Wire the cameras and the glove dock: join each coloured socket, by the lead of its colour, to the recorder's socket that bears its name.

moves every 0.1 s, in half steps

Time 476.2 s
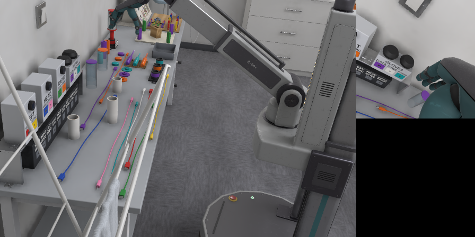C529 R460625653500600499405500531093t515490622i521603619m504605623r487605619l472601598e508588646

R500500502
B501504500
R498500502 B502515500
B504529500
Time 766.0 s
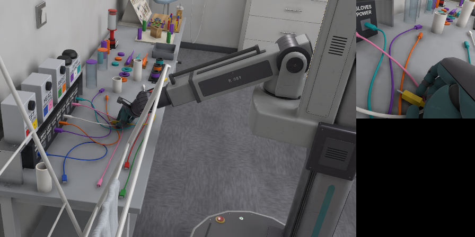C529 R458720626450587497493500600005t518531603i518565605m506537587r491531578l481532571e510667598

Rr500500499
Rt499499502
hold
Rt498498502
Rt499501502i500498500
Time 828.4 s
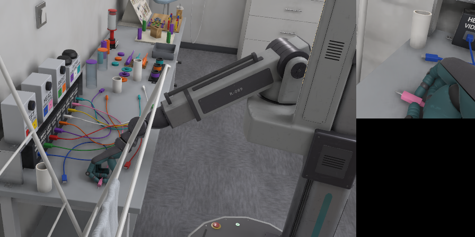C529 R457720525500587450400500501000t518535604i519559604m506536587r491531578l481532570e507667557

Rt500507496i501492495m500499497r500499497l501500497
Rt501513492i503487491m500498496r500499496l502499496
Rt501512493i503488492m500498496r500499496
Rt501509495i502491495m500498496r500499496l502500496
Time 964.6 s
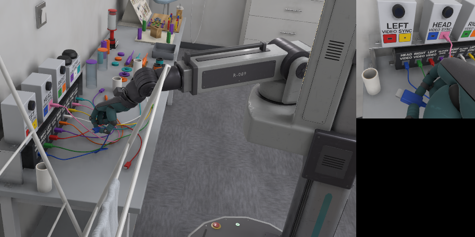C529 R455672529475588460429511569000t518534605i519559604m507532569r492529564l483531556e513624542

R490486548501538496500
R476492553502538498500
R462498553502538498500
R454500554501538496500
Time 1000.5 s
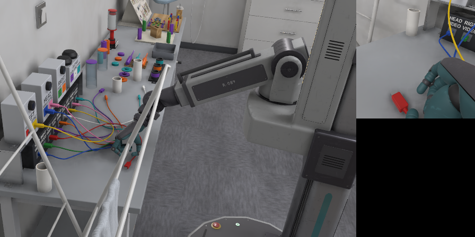C529 R476714557513587452404500473012t517526604i517569606m506536587r491531578l482532570e517661589

R513514469500496500500t500499500
R509516480
R502518489
R499520494
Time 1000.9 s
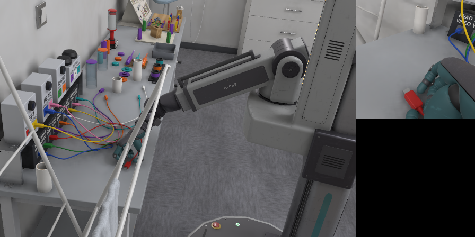C529 R478718552514587452404499472012t517526604i518570606m506536587r491531578l482532570e519664585

R498518498
R498510500
R498504502
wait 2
Rt501503500i500497500
Rt500505500i500496500
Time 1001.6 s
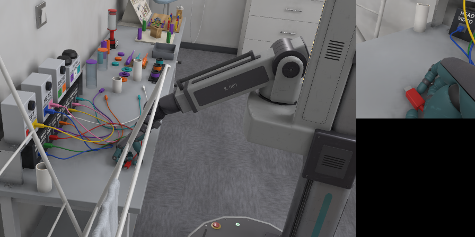C529 R478720552513587452404499472012t517526604i518569605m506536587r491531578l482532570e518666585

Ri500496500
Ri500496500
Rt500502500i500496500
Rt500502500i501496500
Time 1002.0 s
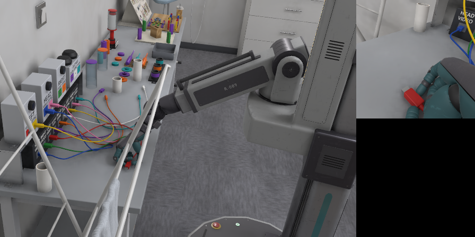C529 R478720552513587452404499472005t518530604i518564604m506536587r491531578l482532570e518666585

Rt500499500i500500501
Rt500506497i501494497m500499498r500500498l501500499
Rt501513494i502487492m500498496r500499496l501499496
Rt502519491i504482488m500498496
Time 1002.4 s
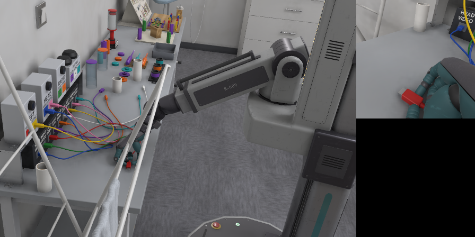C529 R478720552514587452404499472000t518533603i519560603m506535585r491531577l482532568e518666585

Rt501513494i502488493m500498496r500499496l502499496
Rt501513494i502489495m500498496r500499496l502500496
Rt501514493m500499496r500499496
Rt502516491i503487492m500499496r500499496l501499496
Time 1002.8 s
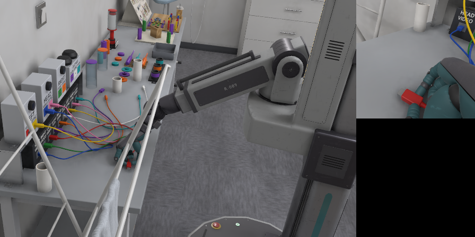C529 R478720552514587452404500472000t518534604i519560604m507533580r492530573l484531563e518666585

Rt502517490i504484489m500499496r500499496l500499496
R498496500t502518488i504482487m500499496r500499496
R498488500m500499496r500499496l500500498
R500480502t502517489i503484489m500499496r500500496l500501498
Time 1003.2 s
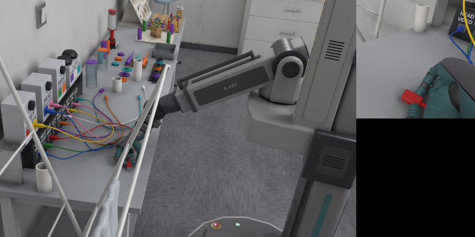C529 R478719552514587452404500472000t517535604i519560604m507532576r492528569l483530559e518665585

R500476502t502512493i502488493m500499496r500500496l500500498
R498482502t502507495i501492496m500500496r500500496l500500498
R498490502r500500496
hold
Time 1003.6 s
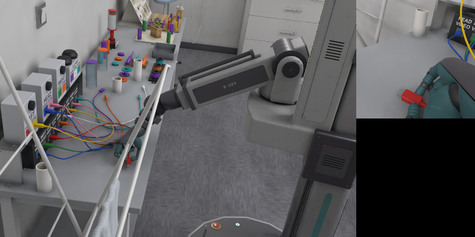C529 R478715552514587452404500472000t518535604i519561604m507532570r492528565l483531556e519662585

Rm500501499
hold
hold
hold
hold
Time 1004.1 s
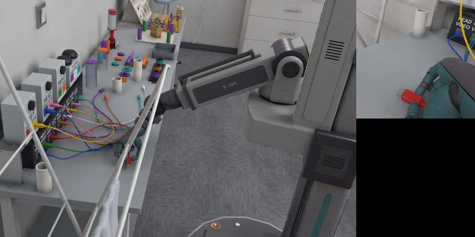C529 R478715552514587452404499472000t518535604i519561604m507532570r492528564l483531555e519662585

R494484501
R484468501500502500500
R467462499500514500500
R451464498500526500500
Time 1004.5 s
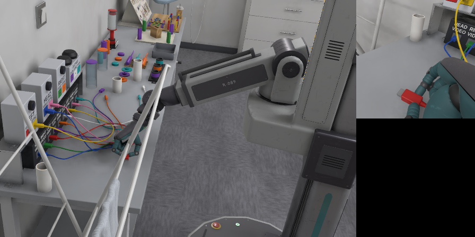C529 R476711552513587452404500474000t518535604i519561604m507532570r492528564l483531555e517657584

R442466493500532500500t501508495i502490494r500501499l501500502
R440468492500536500500
R443466489498538500500t501510494i502488493
R449464486498538500500t501512492i502486491
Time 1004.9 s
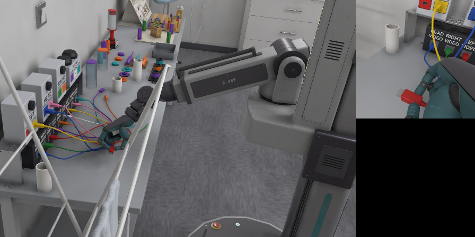C529 R463704550502587450400500498000t518535604i520561604m507533570r492529564l483531556e513651578

R455460483500536502500t501514492i502484490
R460460480500536500500t502516490i503483488
R466460477500538500500t502518488i504482487
R472462476500538500500t503518488
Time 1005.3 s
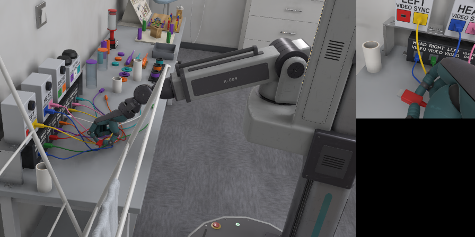C529 R454695546489587452403501524000t518535604i519560604m507533570r492529564l483531556e511645567

R480462475500538502500i504482488
R486464474498538502500
R492466477498538500500
R495464481500538500500
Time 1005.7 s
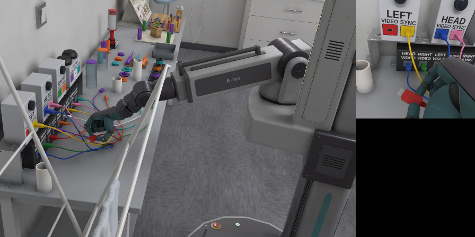C529 R449687540476587456413500550000t518535604i519560604m507533570r492529564l483531556e511639555

R502464486500538500500
R506464487500538500500
R507464491500538500500
R505466491500538502500
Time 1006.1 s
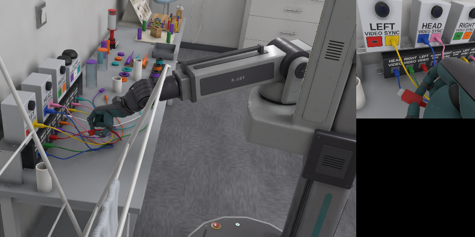C529 R450678537463587466433500574000t518535604i519560604m507533570r492529564l483531556e513632544

R490472488500538500500
R473474482500538500500
R460478478498536500500
R454480481498536500500
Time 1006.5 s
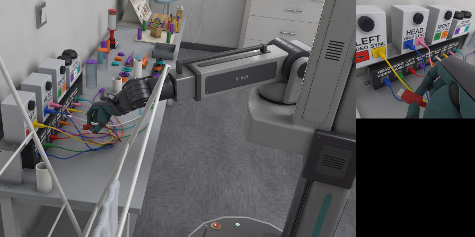C529 R447673534456587476453500588000t518535604i519560604m507533570r492529564l483531556e506628532

R445484485496536499500
R435490487494536499500
R423496489494536499500
R416504494494534499500
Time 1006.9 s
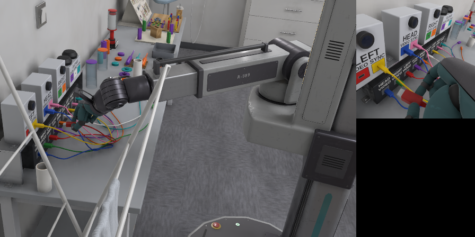C529 R434670530451586486478503597000t518535604i519560604m507533570r492529564l483531556e487626521

R421514499494526501500
R429522502496516501500
R440530504498508500500
R446536505t502515490i503486492l500501500
